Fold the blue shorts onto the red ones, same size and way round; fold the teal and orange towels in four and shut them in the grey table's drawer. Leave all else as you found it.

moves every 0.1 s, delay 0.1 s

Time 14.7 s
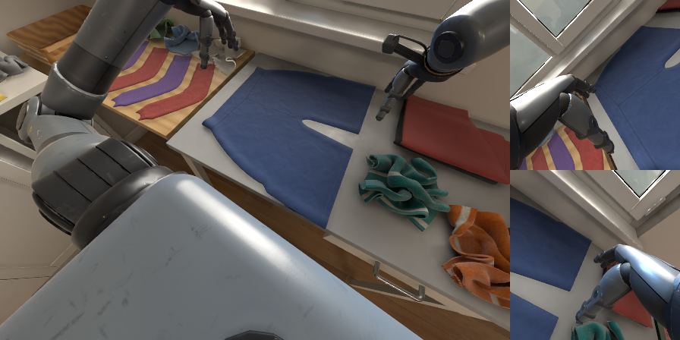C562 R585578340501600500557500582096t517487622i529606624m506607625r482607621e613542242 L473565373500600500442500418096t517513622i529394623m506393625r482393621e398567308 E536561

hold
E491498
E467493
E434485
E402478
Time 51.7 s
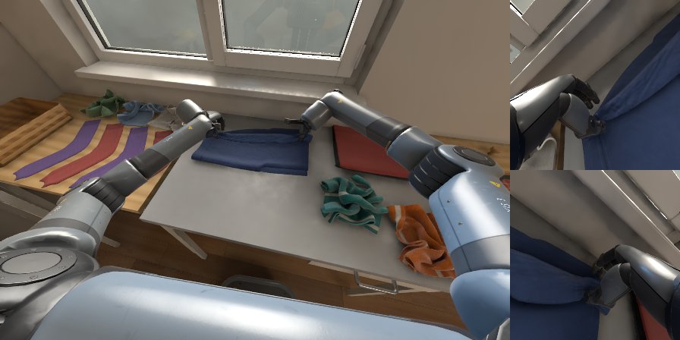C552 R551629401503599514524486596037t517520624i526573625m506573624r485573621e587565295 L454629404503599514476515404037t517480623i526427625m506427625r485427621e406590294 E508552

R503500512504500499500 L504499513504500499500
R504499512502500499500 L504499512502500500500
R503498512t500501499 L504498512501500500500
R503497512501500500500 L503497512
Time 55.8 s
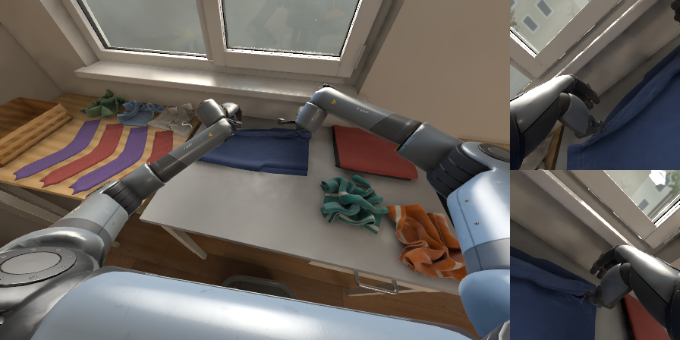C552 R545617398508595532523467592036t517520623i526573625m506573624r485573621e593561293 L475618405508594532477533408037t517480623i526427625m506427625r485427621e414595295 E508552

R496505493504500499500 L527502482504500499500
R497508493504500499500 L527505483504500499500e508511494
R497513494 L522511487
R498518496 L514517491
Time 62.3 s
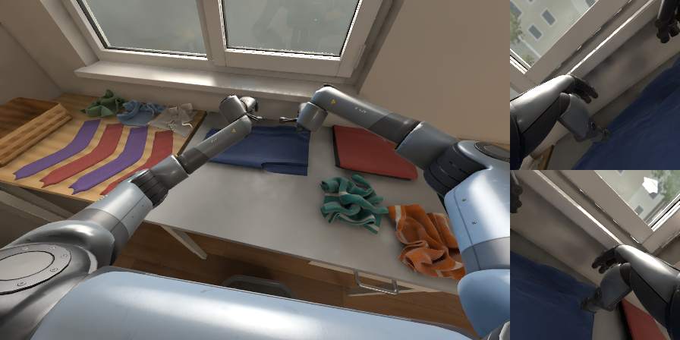C552 R547615403509592538522461590069t516504624i527589625m506589625r484590621e593561293 L492615414509592537478539410069t517496624i527411625m506410625r484411621e427594302 E508552

R507483474493500502500 L476484479493500502500
R509484474492500502500 L476484479492500502500
R512485474492500502500 L474485480492500502500
R514486474492500502500 L474485480492500502500
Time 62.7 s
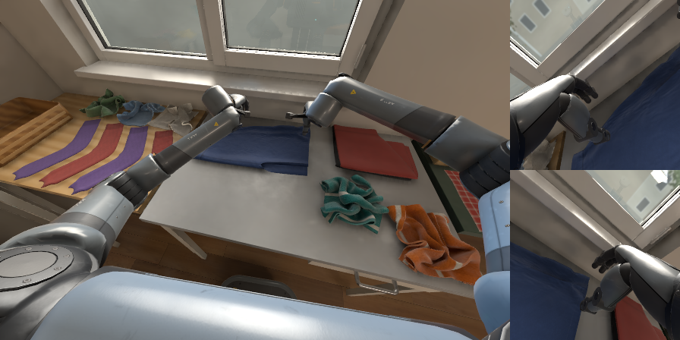C552 R550607390506596528523472593070t516504624i527589625m506590625r484590621e601555287 L480608402507596528477528407070t517497623i527411625m506410625r484410621e416592299 E508552

R516487474492500502500 L473487480492500502500e477488493
R518487474493500502500 L472488481493500502500
R520489474493500502500 L472488481493499502500
R522490474493500502500 L472490481492499502500
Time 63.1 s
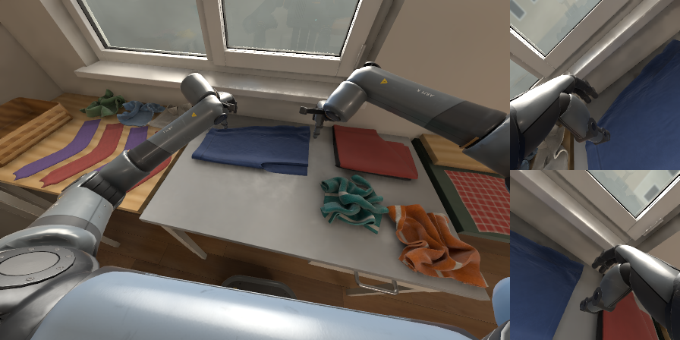C552 R557601378504598517523482596070t516504624i527589625m506590625r484590621e609550279 L469602393504598517476518405070t517497623i527411625m506410625r484410621e406587295 E508552

R524491475493500502500 L471491482493500502500
R525493476493500502500 L472492483493500502500
R523494478493500501500 L474494485494500501500
R521496481494500501500 L477495487495500501500
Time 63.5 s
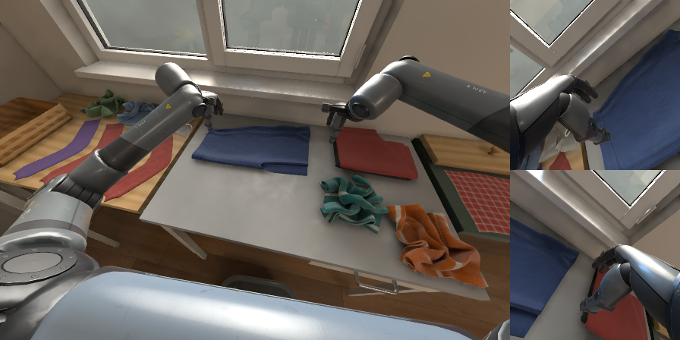C552 R566598368501600509523491597070t516504624i527589625m506590625r484590621e617546269 L458598385502600508476508403070t517497623i527411625m506410625r484410621e397584291 E508552

R517498486496500501500 L482497490496500501500
R513498490497500501500 L487498493497500501500
R507499495 L493499497
hold
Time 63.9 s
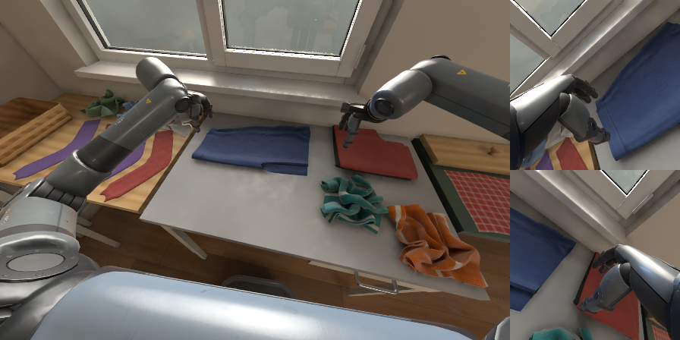C552 R575596359500600501523499597070t516504624i527589625m506590625r484590621e620544262 L448596379500600501476501403070t517497623i527411625m506410625r484410621e393581287 E508552

L500501500499500500500
hold
hold
R492500501499500500500 L503502498
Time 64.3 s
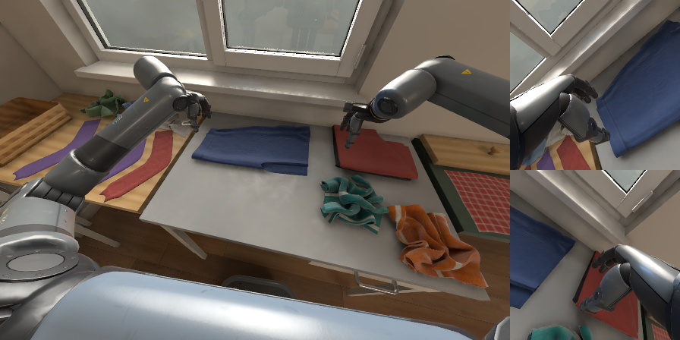C552 R575596359500600500523500597070t516504624i527589625m506590625r484590621e620543261 L448596379500600500476500403070t517497623i527411625m506410625r484410621e393581287 E508552

R483501503 L506506497499500501500
R474503505498500500500 L509510496498500501500
R467505506497501500500 L511512495497500500500
R464508506497501501500 L512514494497500501500
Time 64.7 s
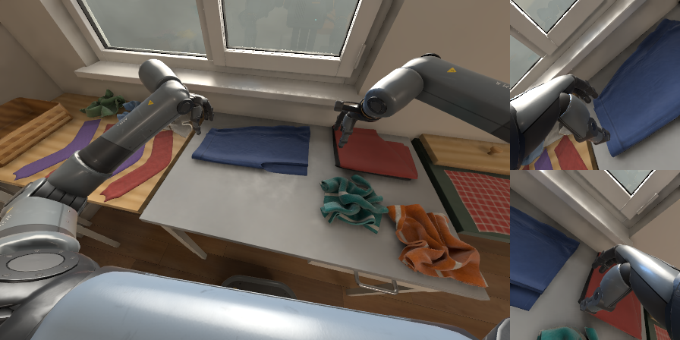C552 R569597360499600498523502597070t516504624i527589625m506590625r484590621e618545267 L450599378499600498476498403070t517497623i527411625m506410625r484410621e393582287 E508552

R464510506497500501500 L512515494497500501500
R465512506497500501500 L512516494497500501500
R466514506497500500500 L511516495497500501500
R467516506497500500500 L510518495497500500500
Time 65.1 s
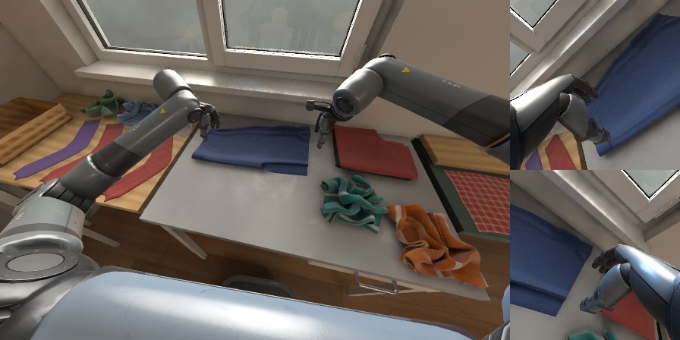C552 R555600362498600494524506597070t516504624i527589625m506590625r484590621e611548278 L455605375498600494476494403070t517497623i527411625m506410625r484410621e396584288 E508552

R468518505497500501500 L509519495496500500500
R469520505497500501500 L508520496496500501500
R471522505497500501500 L507520497497500501500
R474525504 L505521497
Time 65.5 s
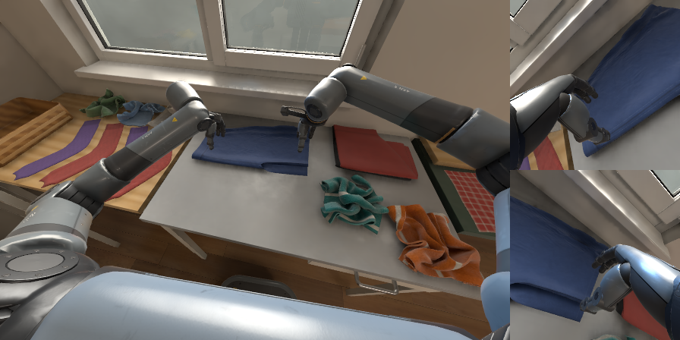C552 R539609365498599488524512596070t516504624i527589625m506590625r484590621e601553288 L459614373497599488476488404070t517497623i527411625m506410625r484410621e398587289 E508552

R477527503 L504521497
R481527502 L503519497
R485526502 L502517498
R489521501 L501513499
